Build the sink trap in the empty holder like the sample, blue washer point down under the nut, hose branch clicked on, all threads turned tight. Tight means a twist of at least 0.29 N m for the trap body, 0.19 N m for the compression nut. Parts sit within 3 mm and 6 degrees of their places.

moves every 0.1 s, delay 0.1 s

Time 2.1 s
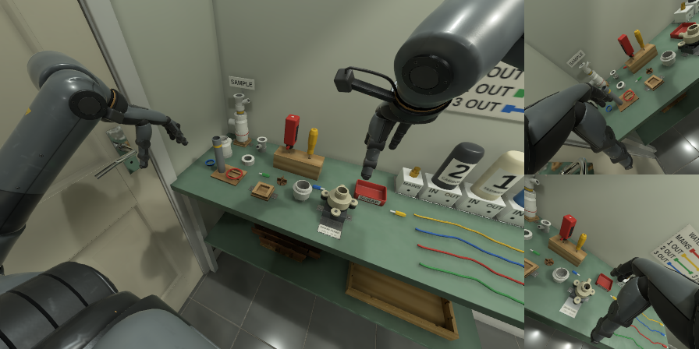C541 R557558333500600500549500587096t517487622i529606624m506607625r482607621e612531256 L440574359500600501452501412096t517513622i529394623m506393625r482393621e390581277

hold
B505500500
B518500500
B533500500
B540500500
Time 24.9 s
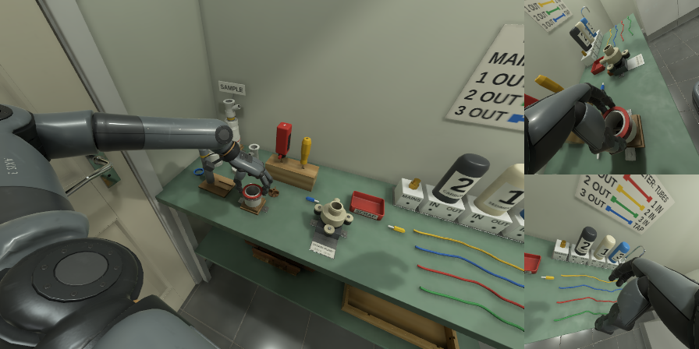C541 R614564294500600500585500552074t517501623i528592625m506592624r487540567e622526197 L495617367500600500400500499059t517491624i527415625m506415624r486457556e407541315

L500505500
L500505500
L500505500
hold
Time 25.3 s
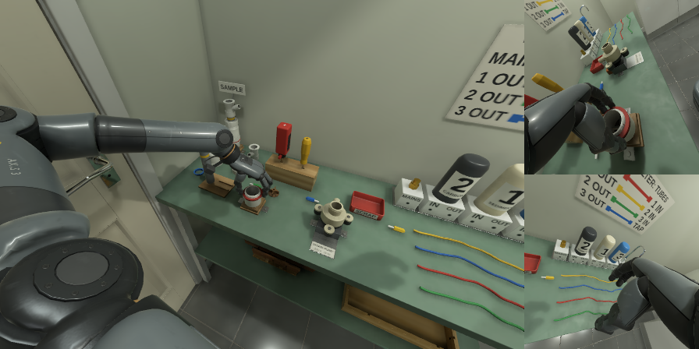C541 R614564294500600500585500552074t517501623i528592625m506592624r487540567e622526197 L495620368500600500400500499059t517491624i527415625m506415624r486457556e408542316

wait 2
Lt500494500i500503500m500502500
Lt501500500i500500501m500501500
L500501500t500501500i500499500m500499500
Lt500502500i500498500m500498500
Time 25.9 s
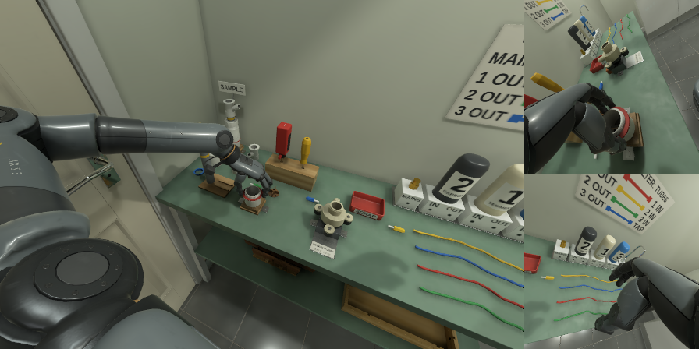C541 R614564294500600500585500552074t517501623i528592625m506592624r487540567e622526197 L495620368500600501400500499061t517492624i527414625m506414624r486457556e408542316

Lt500502500i500498500m500497500
Lt500503500i500497500m500497500
Lt500505500i500496500m500495500r500501504
Lr500503506
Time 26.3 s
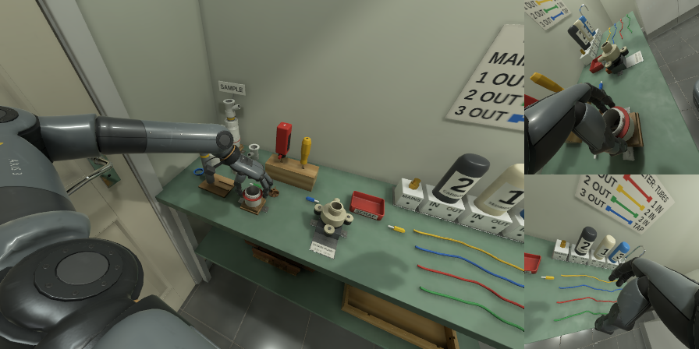C541 R615564294500600500585500552074t517501623i528592625m506592624r487540567e622526197 L495620368500600500400500499067t517494624i527411625m506411624r486457556e408542316

Li500497500r500503507
Lr500501506
Lr500500504
Lr500500503
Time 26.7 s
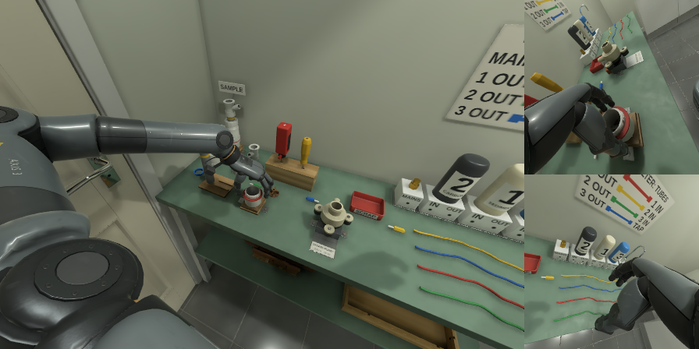C541 R614564294500600500585500552074t517501623i528592625m506592624r487540567e622526197 L495620368500600500400500499073t517498624i528408625m506408624r487460564e408542316

L500495500
L500486500
L500475500
L500465499
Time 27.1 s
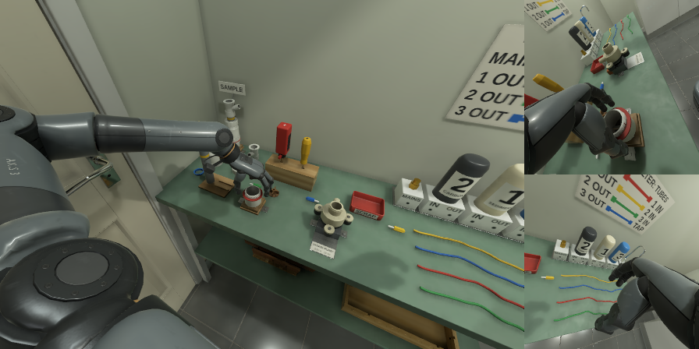C541 R615564294500600500585500552074t517501623i528592625m506592624r487540567e622526197 L495616368500600501400500499073t517498624i528408625m506408624r487460566e407540314

L500455500
L501447501
L501442501
L500441501
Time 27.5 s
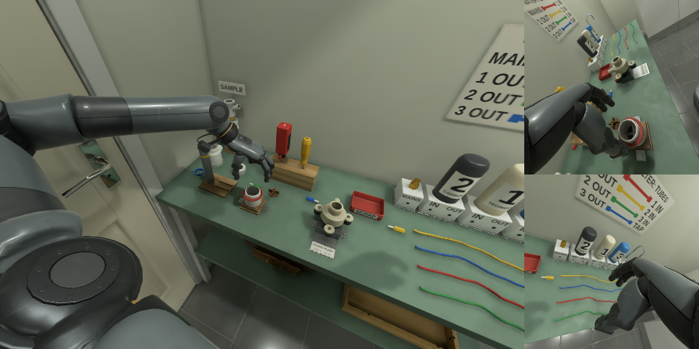C541 R615564294500600500585500552074t517501623i528592625m506592624r487540567e622526197 L495596368500600501400500499074t517498624i528408625m506408624r487460566e406535311

L500447500
L500454500
L500464501
L500474501e503494501
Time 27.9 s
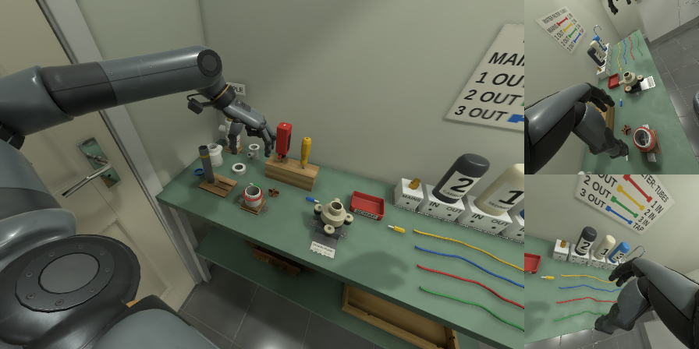C541 R614564294500600500585500552074t517501623i528592625m506592624r487540567e622526197 L495574367500600501400500499074t517498624i528408625m506408624r487460566e406532310

L500485500
L500494500
hold
L500500500
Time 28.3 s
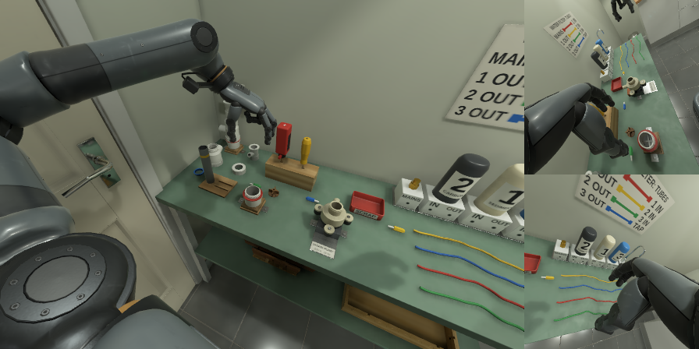C541 R614564294500600500585500552074t517501623i528592625m506592624r487540567e622526197 L495569368500600500400500499074t517498624i528408625m506408624r487460566e407531310

hold
R500502500e500502501 L500502500e501503501
R500509500e500508501 L500509500e501509501
R500517500e500515500 L500517500e500516500
R500523500e500519500 L500524500e500519500
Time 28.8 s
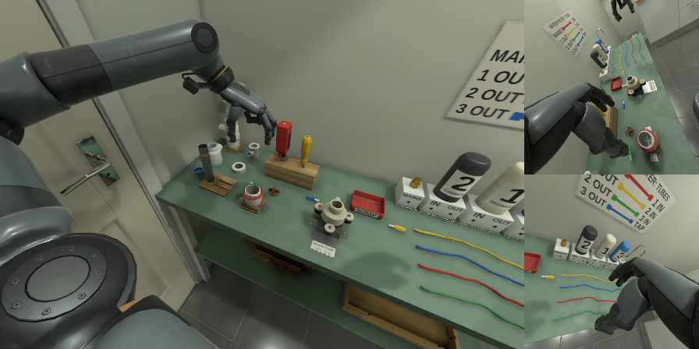C541 R614564294500600500585500552074t517501623i528592625m506592624r487540567e622526197 L495569368500600500400500499074t517498624i528408625m506408624r487460566e407531310

R500523500e500519500 L500523500e500519500
R500520500e500519500 L500519500e500518500
R500518499e500519501 L500517500e501519500
R500514499e500518501 L500514500e501519500
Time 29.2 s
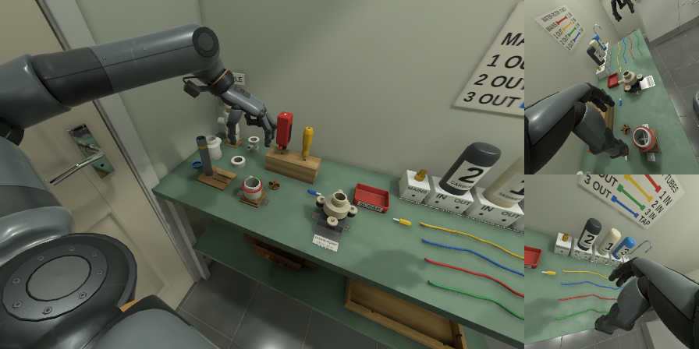C541 R614565294500600500585500552074t517501623i528592625m506592624r487540567e622527197 L495570368500600501400500499074t517498624i528408625m506408624r487460566e406531310

R500507500e500513501 L500508500e501514501
hold
hold
hold
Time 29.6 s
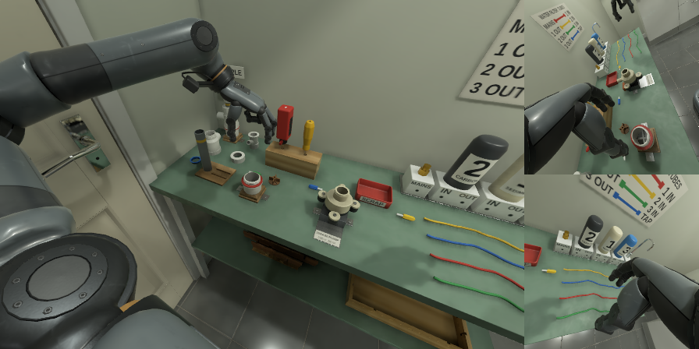C541 R614564294500600500585500552074t517501623i528592625m506592624r487540567e622526197 L495569368500600500400500499074t517498624i528408625m506408624r487460566e407531310

hold
L494502507500496500500t500499499i500501499m500503500
L488504516500491501500t500493499i499507499m500509500
L481505526500486501500t500496500i500499500m500503500
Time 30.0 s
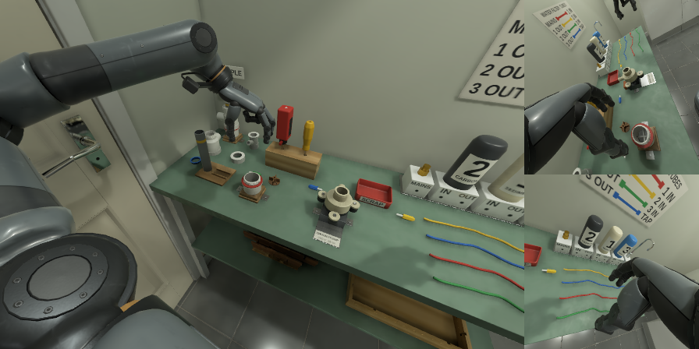C541 R614564294500600500585500552074t517501623i528592625m506592624r487540567e622527197 L492569371500600500400500493069t517496623i527410624m506411624r487460566e406531310

L476507534500483500500t500494500i500503500m500503500r500500499
L470508541500479500500t500498500i500504500m500502500r500499500
L466509547500475500500t500495500i500505500m500505500
L465510549500474500500i499506500r500500501
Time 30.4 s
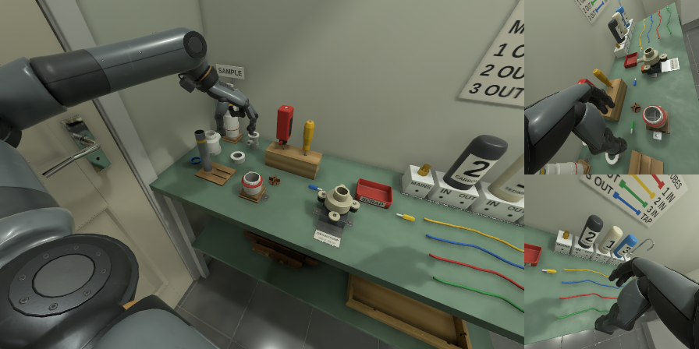C541 R614564294500600500585500552074t517501623i528592625m506592624r487540567e622527197 L480573388500600500407500463059t517491623i527414625m506415624r487459566e406532310

L465511549501474501500i500502500m500501500
L464510550501474501500t500493500i500504500m500502500r500500498
L465510549501474501500t500499500i500501500m500501500r500500499
L467510547501475501500t500496500i500503500m500503500e511505514
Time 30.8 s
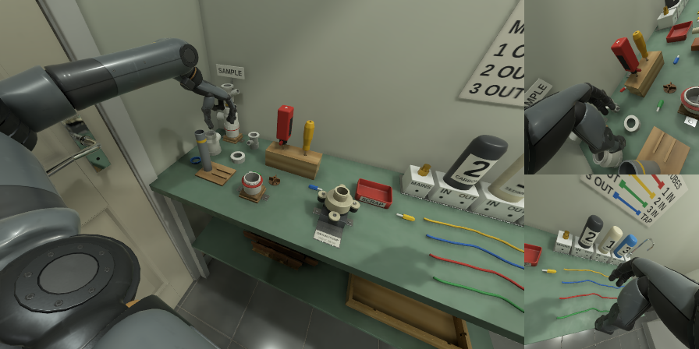C541 R614564294500600500585500552074t517501623i528592625m506592624r487540567e622527197 L465577409500600499428499431051t517485624i527418625m506418624r487459565e408535314

L470510544501477501500t500503500i500501500m500501500r500500501
L476511535501481500500
L481516526501484501500i500499500m500499500r500500501
L488517517501487501500
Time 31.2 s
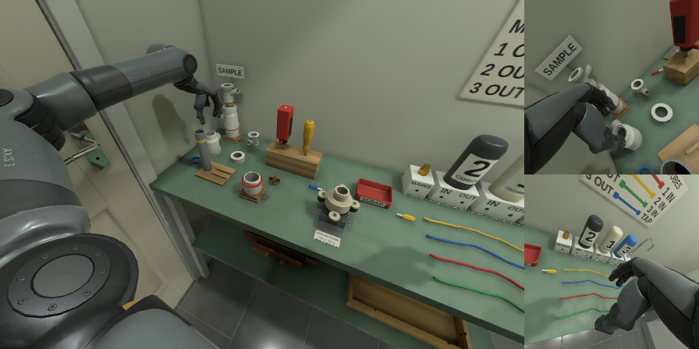C541 R614564294500600500585500552074t517501623i528592625m506592624r487540567e622526197 L453582424500600499451499413052t517488624i527419625m506419624r487460566e413538319

L494516509501491500500
L498510503501495500500
hold
hold
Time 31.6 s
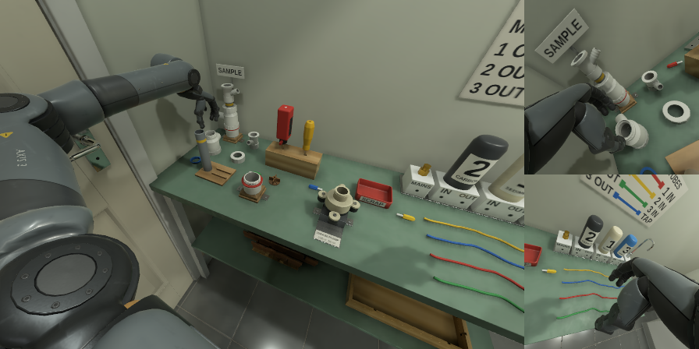C541 R614564294500600500585500552074t517501623i528592625m506592624r487540567e622526197 L452586426500600500459500409053t517488624i527418625m506419624r487460567e413539320

L500506501
L499513502
L499520501
L500522500
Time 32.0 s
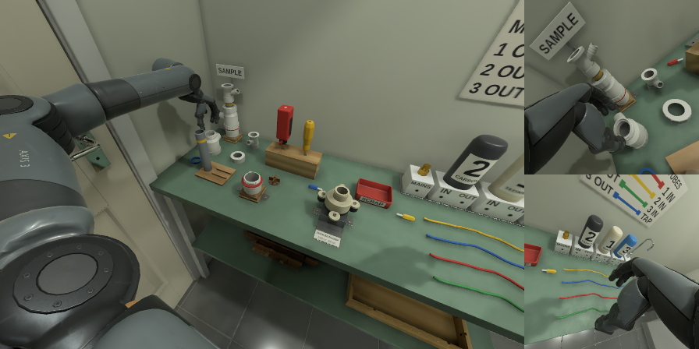C541 R614564294500600500585500552074t517501623i528592625m506592624r487540567e622526197 L451591427500600500459500409053t517488624i527418625m506419624r487460567e413541320

L500521500
L500517500
L500513500
L501509499
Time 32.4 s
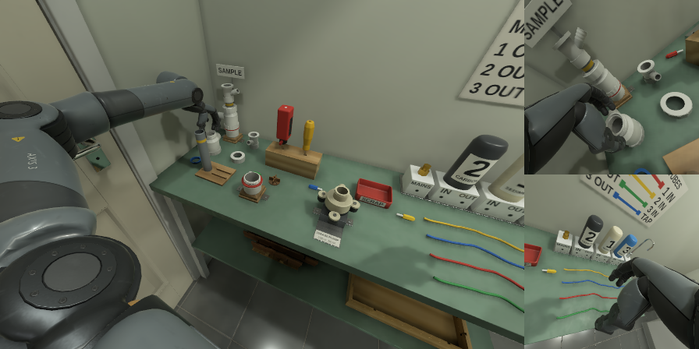C541 R614564294500600500585500552074t517501623i528592625m506592624r487540567e622526197 L451599427500600500459500409053t517488624i527418625m506419624r487460567e413543321

L500505499
hold
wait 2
Lt500495500i500505500m500505500
hold
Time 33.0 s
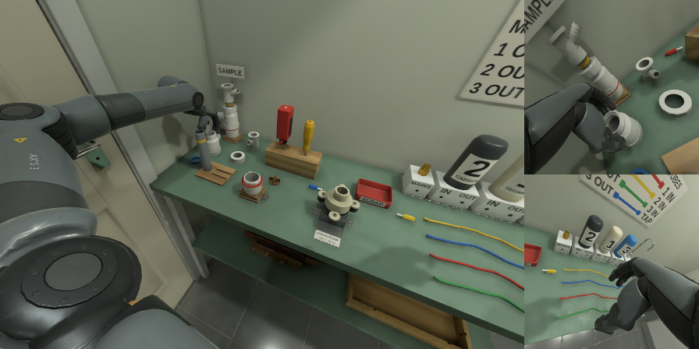C541 R614564294500600500585500552074t517501623i528592625m506592624r487540567e622526197 L451600427500600500459500409053t517488624i527419625m506419624r487460567e413543321

Lt500495500i500505500m500505500
Lt500496500i500505500m500505500
Lt500496500i500505500m500505500
Lt500496500i500505500m500505500
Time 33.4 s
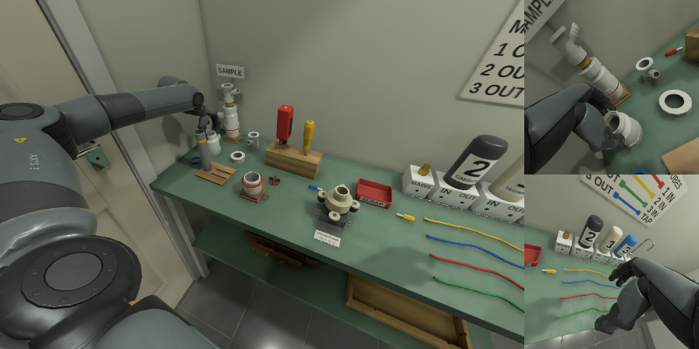C541 R614564294500600500585500552074t517501623i528592625m506592624r487540567e622526197 L451600427500600500459500409041t517483624i526425625m506425625r487460567e413543321

Lt500500499i500501500m500501500
Lt501489498i500504499m500504498r500500499
Lt502478495i499509498m500509497r500500497
Lt502471493i499513497m500513496
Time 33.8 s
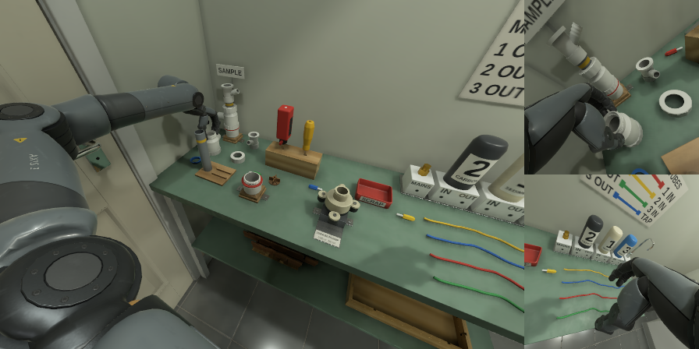C541 R614564294500600500585500552074t517501623i528592625m506592624r487540567e622526197 L451600427500600500459500409038t517482623i526427625m506427624r487460566e413543321

L500495500500499500500i499513497m500513496r500500497
L501487500500498500500t502472493i499515497m500515496r500500497
L502478498500495500500r500500497
L504470494500490500500r500500497
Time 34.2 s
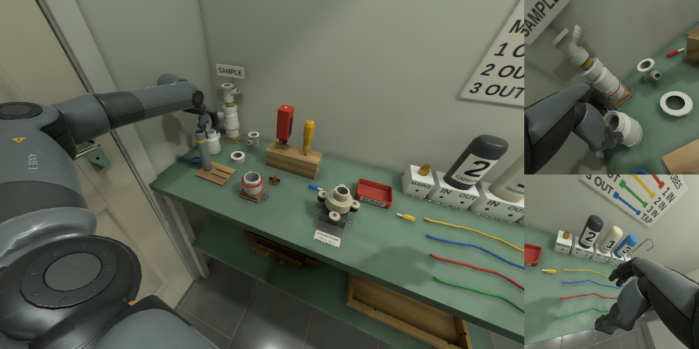C541 R614564294500600500585500552074t517501623i528592625m506592624r487540567e622526197 L452597427500600500461499408036t516480623i526428625m506427624r487460562e413542320

L508468489500485500500
L513470483501482501500t504472492m500514495r500499497
L518477475500478501500
L523483469500474500500
